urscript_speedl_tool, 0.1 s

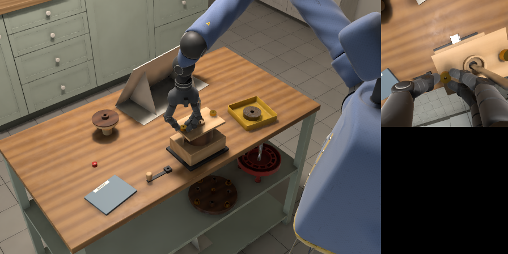R -14 1103 1317, -1 100 0, 97 1 24, 17, tips 0 -21 176, 15 19 177, -15 18 177. Camera 2122, 1 64 76, 100 -1 0

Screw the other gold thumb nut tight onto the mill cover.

speedl(in_tool([0.001, -0.003, 0.005, 0.00, 0.00, 0.00]), a=5)
rq_move(255)
set_thumb([0.000, 0.027, -0.011])
set_index([0.000, -0.019, -0.006])
set_middle([0.000, -0.025, -0.009])
